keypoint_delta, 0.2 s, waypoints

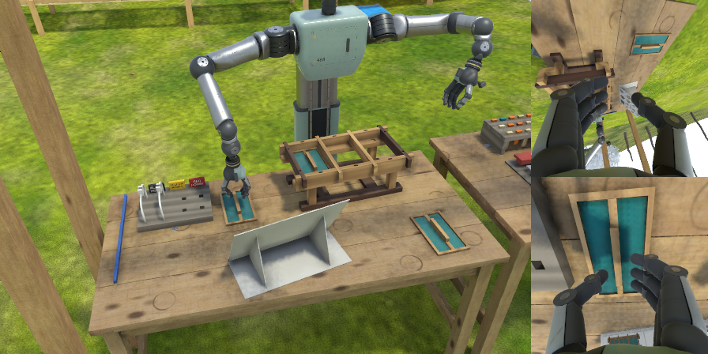R -188 1175 1511, 1 100 0, 98 -1 22, 32, tips 0 -26 145, 23 24 146, 0 24 146, -23 24 147. L 707 870 1634, -43 82 -38, 26 -29 -92, 34, tips 0 27 145, 23 -25 146, 0 -25 147, -23 -25 147. Base. Camera 1251, -3 59 81, 100 6 0

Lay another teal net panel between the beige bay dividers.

R498518500500499501501499500t500500500i500500500m500500500r500500500 L500500500501499496499501504t500500500i500500500m500500500r500500500 B500500500
